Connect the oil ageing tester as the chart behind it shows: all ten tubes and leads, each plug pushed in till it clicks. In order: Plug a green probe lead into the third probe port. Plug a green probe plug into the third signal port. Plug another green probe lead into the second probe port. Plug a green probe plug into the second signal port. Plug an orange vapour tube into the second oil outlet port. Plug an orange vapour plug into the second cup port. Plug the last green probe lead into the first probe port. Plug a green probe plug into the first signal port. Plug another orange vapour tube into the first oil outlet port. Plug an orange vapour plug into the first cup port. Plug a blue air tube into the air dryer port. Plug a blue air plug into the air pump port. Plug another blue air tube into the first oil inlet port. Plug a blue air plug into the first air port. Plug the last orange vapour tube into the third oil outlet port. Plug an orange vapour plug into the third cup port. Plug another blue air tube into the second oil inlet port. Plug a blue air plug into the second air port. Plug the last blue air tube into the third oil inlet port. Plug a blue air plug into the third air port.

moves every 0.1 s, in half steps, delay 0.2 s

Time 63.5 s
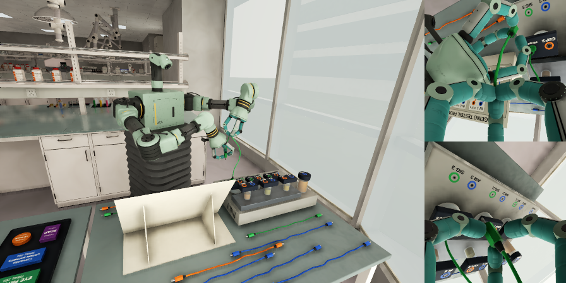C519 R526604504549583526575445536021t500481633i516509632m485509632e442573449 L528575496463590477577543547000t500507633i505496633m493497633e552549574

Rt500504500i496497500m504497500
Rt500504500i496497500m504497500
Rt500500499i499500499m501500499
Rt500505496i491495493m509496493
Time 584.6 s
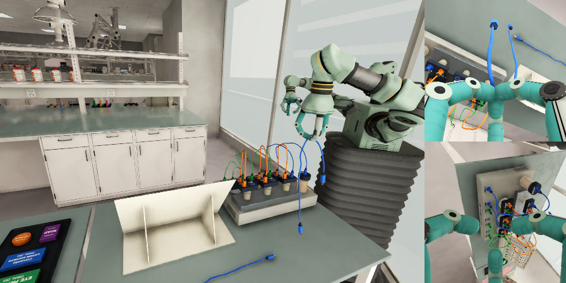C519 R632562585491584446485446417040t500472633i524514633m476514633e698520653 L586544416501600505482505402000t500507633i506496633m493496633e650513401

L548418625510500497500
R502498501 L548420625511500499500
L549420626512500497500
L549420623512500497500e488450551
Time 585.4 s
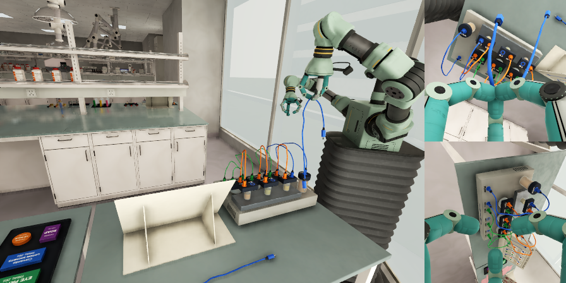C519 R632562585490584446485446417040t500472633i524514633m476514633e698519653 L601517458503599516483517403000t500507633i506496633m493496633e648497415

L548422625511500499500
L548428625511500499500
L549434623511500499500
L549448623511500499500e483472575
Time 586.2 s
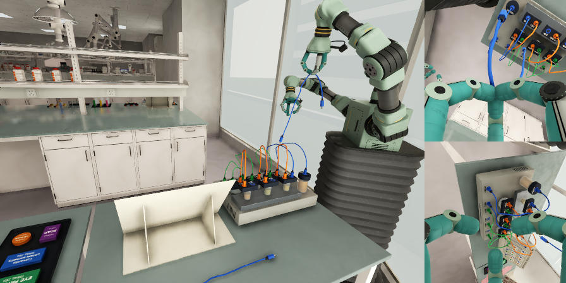C519 R632562585490584446485446417040t500472633i524514633m476514633e698519653 L615498496505596526483527405000t500507633i506496633m493496633e644485437

L547494622512500497500
L547496622511502499500
L547498622511502499500
L549498623510500497500
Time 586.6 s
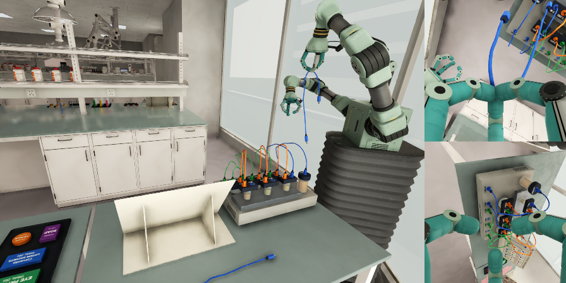C519 R632562585490584446485446417040t500472633i524514633m476514633e698519653 L622496516506595532484533407000t500507633i506496633m493496633e639485449

L547498622510500497500
L549498621510500497500
L545498618508500499500
L545498613508500499500
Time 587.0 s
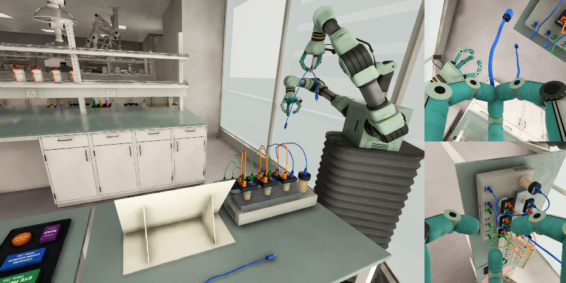C519 R632562585490584446485445417040t500472633i524514633m476514633e698519653 L630496539507593537483538409000t500507633i506496633m493496633e637485463

L542498606
L538498595506500499500
L534498584
L529498570
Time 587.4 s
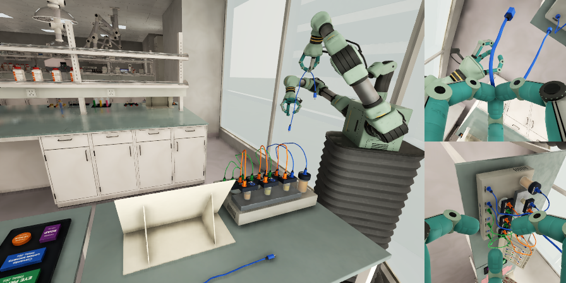C519 R632562585490584446485445417040t500472633i524514633m476514633e698519653 L636496555508591540484540410000t500507633i506496633m493496633e638484478

L525498560503500500500
L522498547
L518498536
L513498525
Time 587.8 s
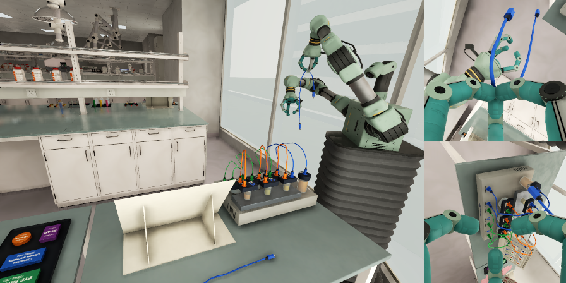C519 R632562585490584446485445417040t500472633i524514633m476514633e698519653 L640496568508591541484541410000t500507633i506496633m493496633e641483488

L508498516502500501500
L507498508
hold
hold
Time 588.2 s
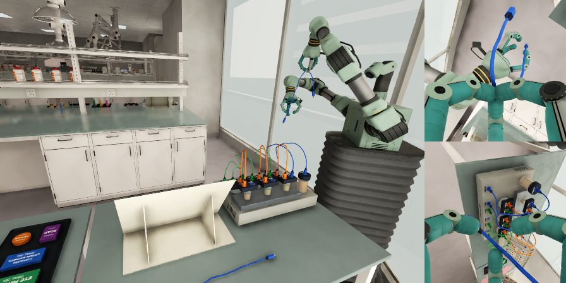C519 R632562585490584446485445417040t500472633i524514633m476514633e698519653 L642496573508591541484542411000t500507633i506496633m493496633e643483491

hold
hold
hold
L502498494
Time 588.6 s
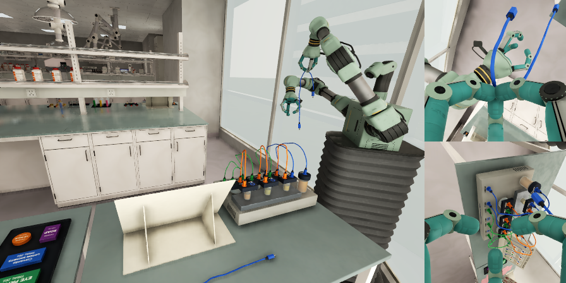C519 R632562585490584446485445417040t500472633i524514633m476514633e698519653 L642496573508591541484542411000t500507633i506496633m493496633e643483491

R502496494 L502500491
hold
hold
hold
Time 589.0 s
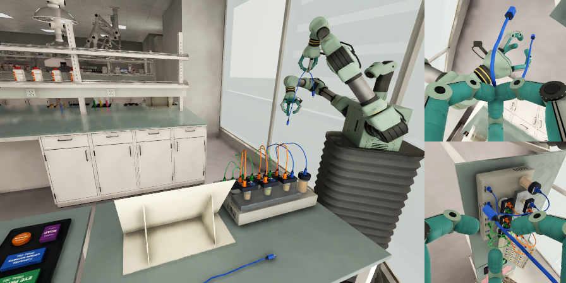C519 R632562585490584446485445417040t500472633i524514633m476514633e698519653 L642496573508591541484542411000t500507633i506496633m493496633e642483491

L504498495
hold
hold
R502498497
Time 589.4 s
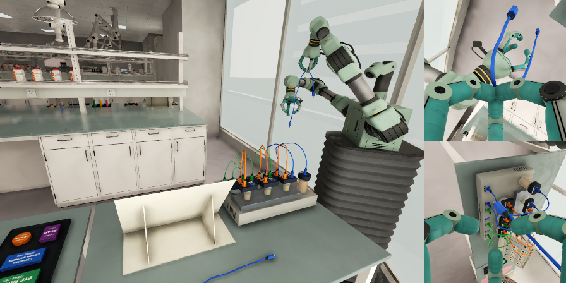C519 R632562585490584446485445417040t500472633i524514633m476514633e698519653 L642496572508591541484542411000t500507633i506496633m493496633e642483491

hold
hold
hold
hold
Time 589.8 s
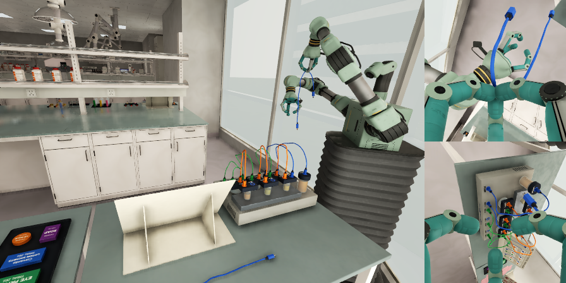C519 R632562585490584446485445417040t500472633i524514633m476514633e698519653 L642496572508591541484542411000t500507633i506496633m493496633e642483491

hold
hold
hold
hold
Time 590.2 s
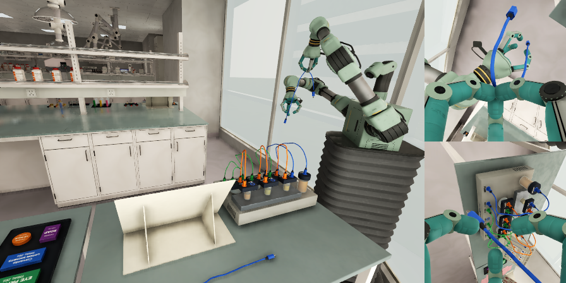C519 R632562585490584446485445417040t500472633i524514633m476514633e698519653 L642496572508591541484542411000t500507633i506496633m493496633e642483491

hold
hold
hold
hold
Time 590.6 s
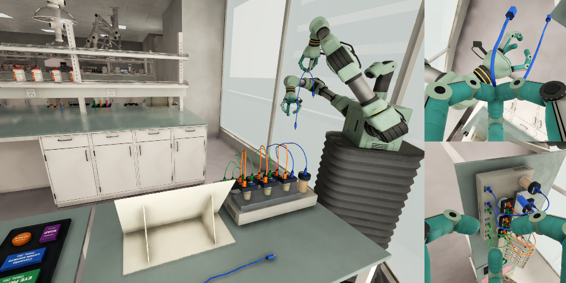C519 R632562585490584446485445417040t500472633i524514633m476514633e698519653 L642496572508591541484542411000t500507633i506496633m493496633e642483491

hold
hold
hold
hold
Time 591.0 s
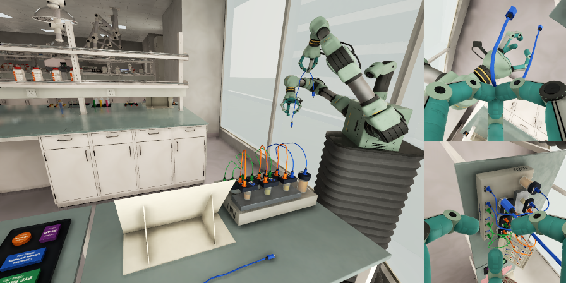C519 R632562585490584446485445417040t500472633i524514633m476514633e698519653 L642496572508591541484542411000t500507633i506496633m493496633e642483491

hold
hold
hold
hold
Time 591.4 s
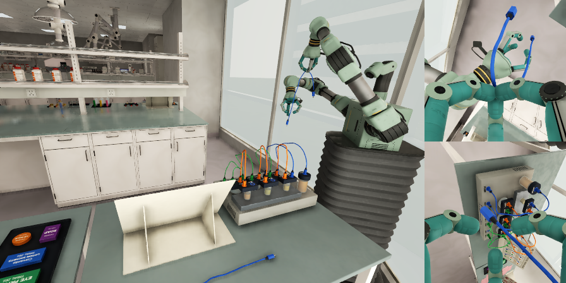C519 R632562585490584446485445417040t500472633i524514633m476514633e698519653 L642496572508591541484542411000t500507633i506496633m493496633e642483491

hold
hold
hold
hold
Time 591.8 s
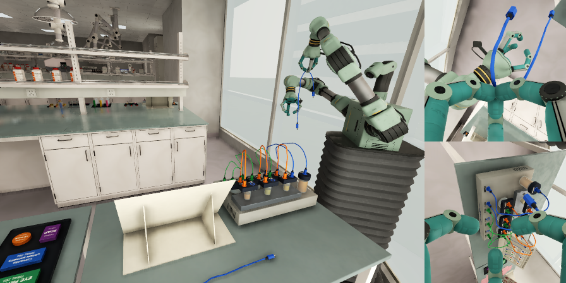C519 R632562585490584446485445417040t500472633i524514633m476514633e698519653 L642496572508591541484542411000t500507633i506496633m493496633e642483491

hold
hold
hold
hold
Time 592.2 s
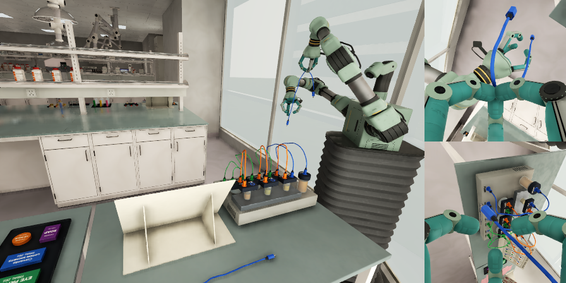C519 R632562585490584446485445417040t500472633i524514633m476514633e698519653 L642496572508591541484542411000t500507633i506496633m493496633e642483491

hold
hold
hold
hold
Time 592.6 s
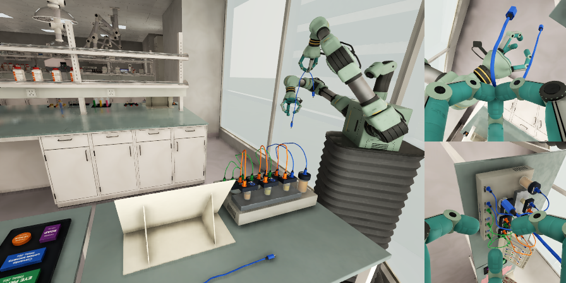C519 R632562585490584446485445417040t500472633i524514633m476514633e698519653 L642496572508591541484542411000t500507633i506496633m493496633e642483491

hold
hold
hold
hold
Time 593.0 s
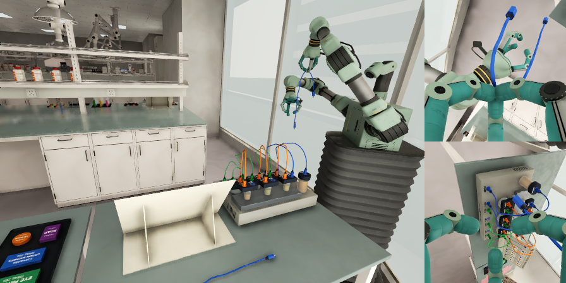C519 R632562585490584446485445417040t500472633i524514633m476514633e698519653 L642496572508591541484542411000t500507633i506496633m493496633e642483491

hold
hold
hold
hold
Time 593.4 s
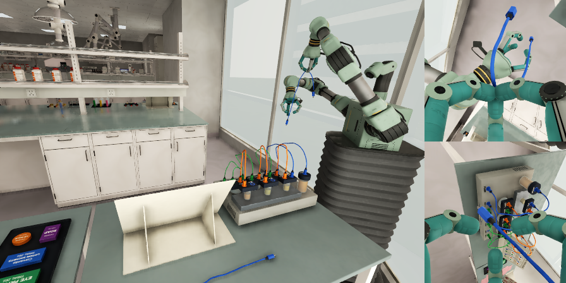C519 R632562585490584446485445417040t500472633i524514633m476514633e698519653 L642496572508591541484542411000t500507633i506496633m493496633e642483491

hold
hold
hold
hold
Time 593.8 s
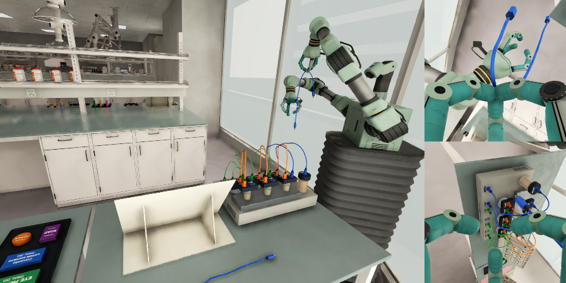C519 R632562585490584446485445417040t500472633i524514633m476514633e698519653 L642496572508591541484542411000t500507633i506496633m493496633e642483491

hold
hold
hold
hold
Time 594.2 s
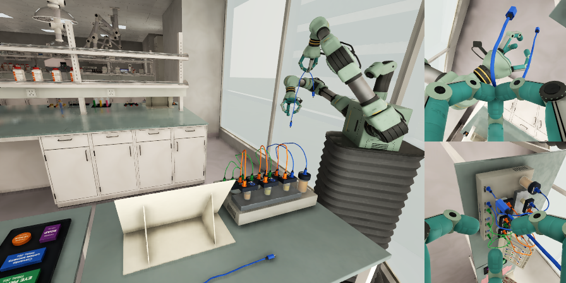C519 R632562585490584446485445417040t500472633i524514633m476514633e698519653 L642496572508591541484542411000t500507633i506496633m493496633e642483491

hold
hold
hold
hold
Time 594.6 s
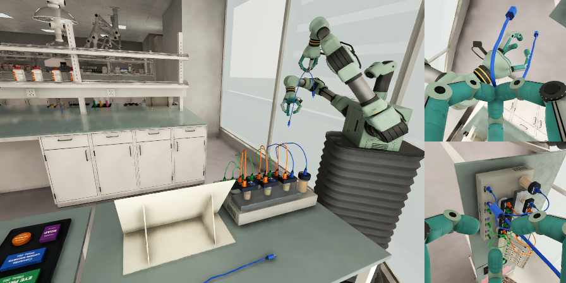C519 R632562585490584446485445417040t500472633i524514633m476514633e698519653 L642496572508591541484542411000t500507633i506496633m493496633e642483491

hold
hold
hold
hold
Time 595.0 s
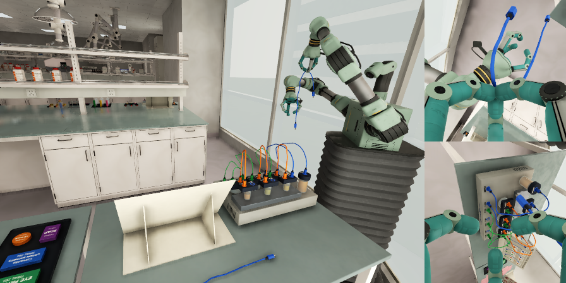C519 R632562585490584446485445417040t500472633i524514633m476514633e698519653 L642496572508591541484542411000t500507633i506496633m493496633e642483491

hold
hold
hold
hold
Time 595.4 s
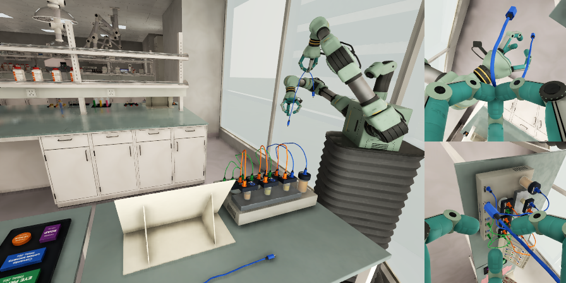C519 R632562585490584446485445417040t500472633i524514633m476514633e698519653 L642496572508591541484542411000t500507633i506496633m493496633e642483491

hold
hold
hold
hold
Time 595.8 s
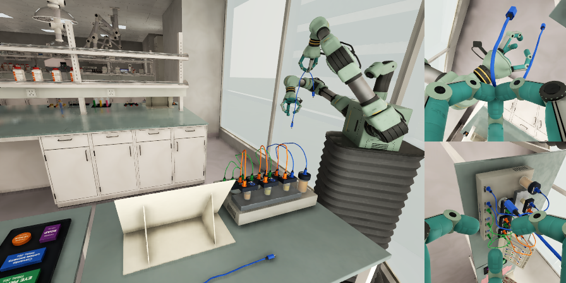C519 R632562585490584446485445417040t500472633i524514633m476514633e698519653 L642496572508591541484542411000t500507633i506496633m493496633e642483491

hold
hold
hold
hold
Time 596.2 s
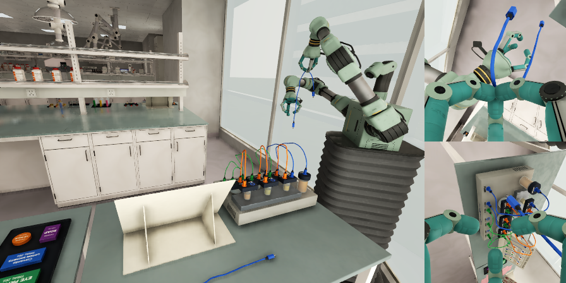C519 R632562585490584446485445417040t500472633i524514633m476514633e698519653 L642496572508591541484542411000t500507633i506496633m493496633e642483491

hold
hold
hold
hold
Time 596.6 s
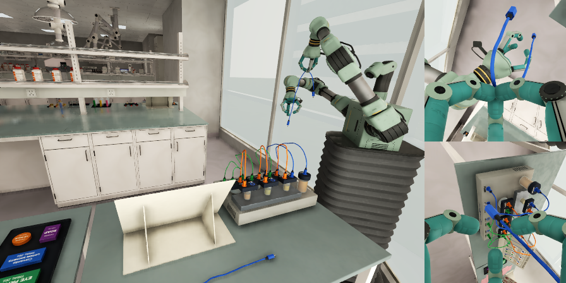C519 R632562585490584446485445417040t500472633i524514633m476514633e698519653 L642496572508591541484542411000t500507633i506496633m493496633e642483491

hold
hold
hold
hold
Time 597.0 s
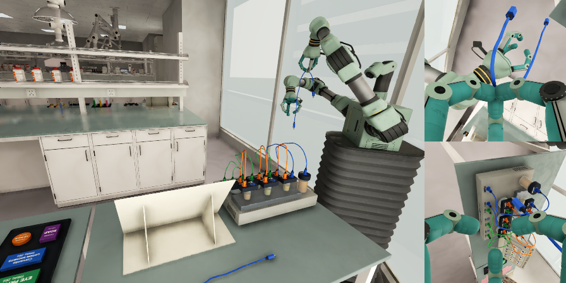C519 R632562585490584446485445417040t500472633i524514633m476514633e698519653 L642496572508591541484542411000t500507633i506496633m493496633e642483491

hold
hold
hold
hold
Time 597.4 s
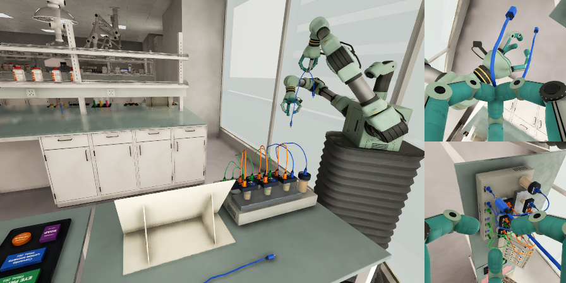C519 R632562585490584446485445417040t500472633i524514633m476514633e698519653 L642496572508591541484542411000t500507633i506496633m493496633e642483491

hold
hold
hold
hold
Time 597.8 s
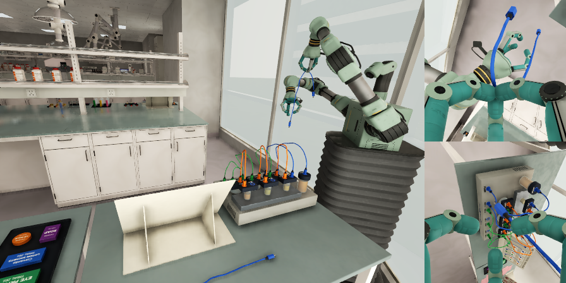C519 R632562585490584446485445417040t500472633i524514633m476514633e698519653 L642496572508591541484542411000t500507633i506496633m493496633e642483491

hold
hold
hold
hold
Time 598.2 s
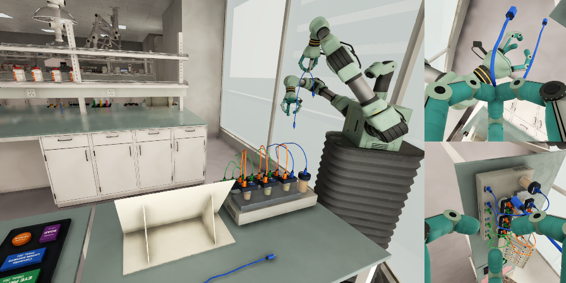C519 R632562585490584446485445417040t500472633i524514633m476514633e698519653 L642496572508591541484542411000t500507633i506496633m493496633e642483491

hold
hold
hold
hold
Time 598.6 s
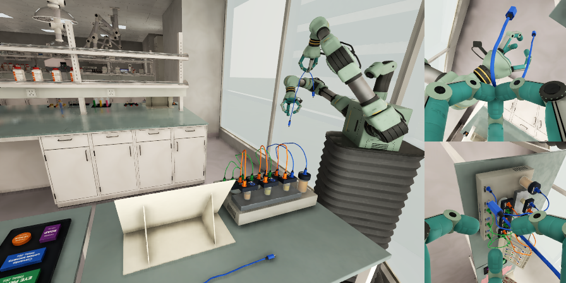C519 R632562585490584446485445417040t500472633i524514633m476514633e698519653 L642496572508591541484542411000t500507633i506496633m493496633e642483491

hold
hold
hold
hold
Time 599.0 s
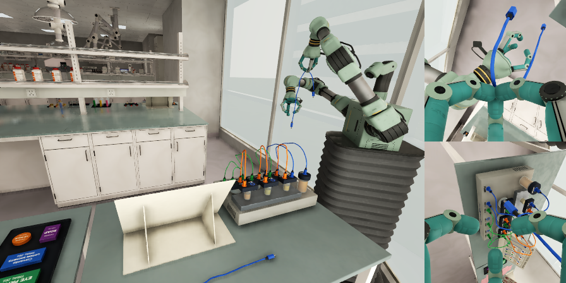C519 R632562585490584446485445417040t500472633i524514633m476514633e698519653 L642496572508591541484542411000t500507633i506496633m493496633e642483491

hold
hold
hold
hold
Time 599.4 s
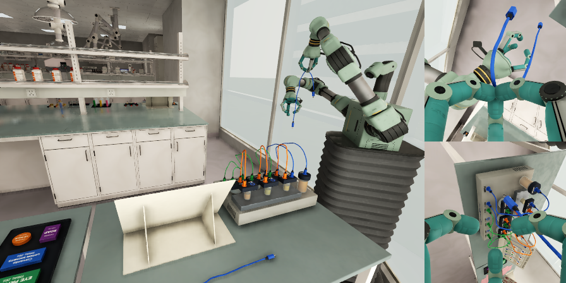C519 R632562585490584446485445417040t500472633i524514633m476514633e698519653 L642496572508591541484542411000t500507633i506496633m493496633e642483491

hold
hold
hold
hold
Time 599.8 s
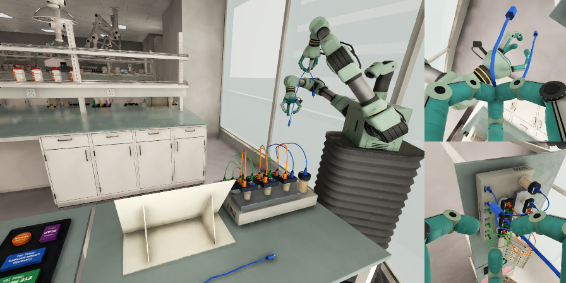C519 R632562585490584446485445417040t500472633i524514633m476514633e698519653 L642496572508591541484542411000t500507633i506496633m493496633e642483491

hold
hold
hold
hold
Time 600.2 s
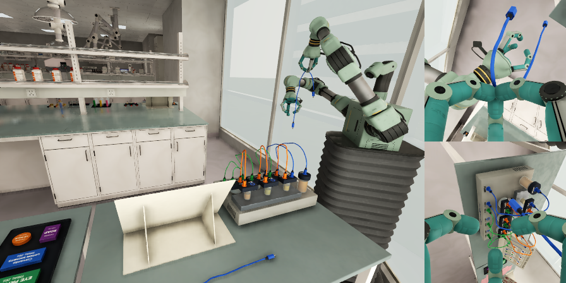C519 R632562585490584446485445417040t500472633i524514633m476514633e698519653 L642496572508591541484542411000t500507633i506496633m493496633e642483491

hold
hold
hold
hold
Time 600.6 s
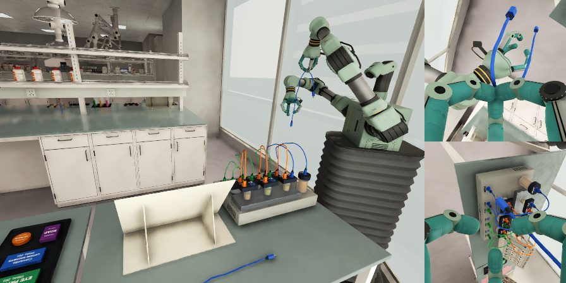C519 R632562585490584446485445417040t500472633i524514633m476514633e698519653 L642496572508591541484542411000t500507633i506496633m493496633e642483491

hold
hold
hold
hold
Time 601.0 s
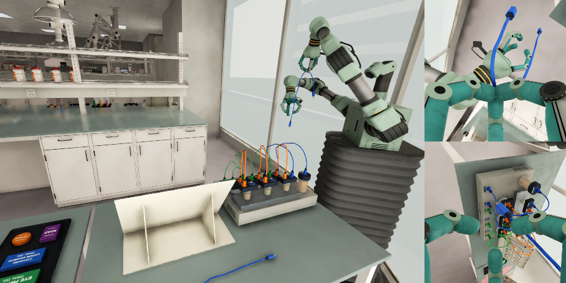C519 R632562585490584446485445417040t500472633i524514633m476514633e698519653 L642496572508591541484542411000t500507633i506496633m493496633e642483491

hold
hold
hold
hold
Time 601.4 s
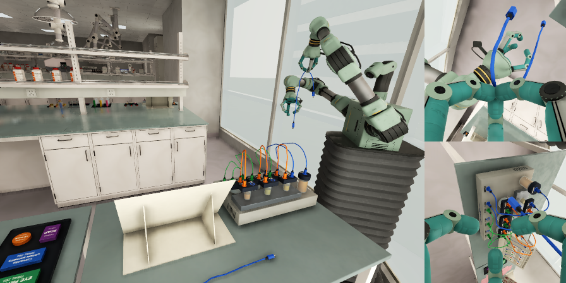C519 R632562585490584446485445417040t500472633i524514633m476514633e698519653 L642496572508591541484542411000t500507633i506496633m493496633e642483491

hold
hold
hold
hold
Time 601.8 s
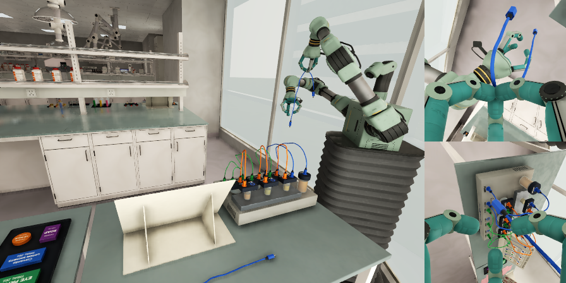C519 R632562585490584446485445417040t500472633i524514633m476514633e698519653 L642496572508591541484542411000t500507633i506496633m493496633e642483491

hold
hold
hold
hold
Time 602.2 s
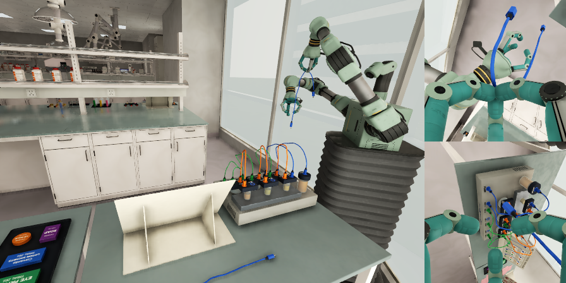C519 R632562585490584446485445417040t500472633i524514633m476514633e698519653 L642496572508591541484542411000t500507633i506496633m493496633e642483491

hold
hold
hold
hold
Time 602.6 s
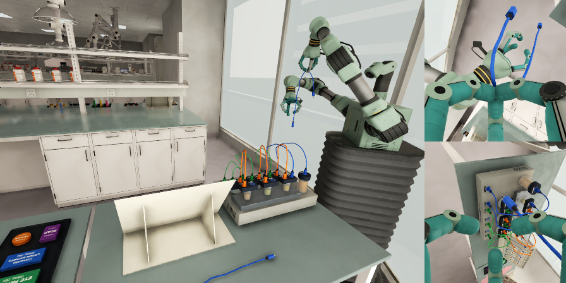C519 R632562585490584446485445417040t500472633i524514633m476514633e698519653 L642496572508591541484542411000t500507633i506496633m493496633e642483491

hold
hold
hold
hold
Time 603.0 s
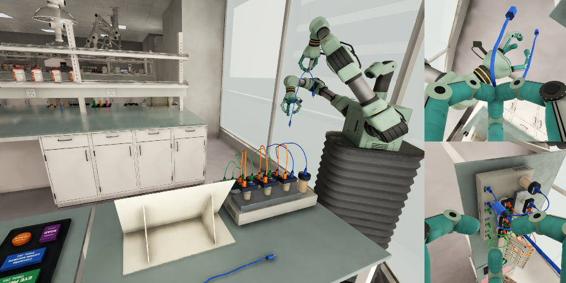C519 R632562585490584446485445417040t500472633i524514633m476514633e698519653 L642496572508591541484542411000t500507633i506496633m493496633e642483491

hold
hold
hold
hold
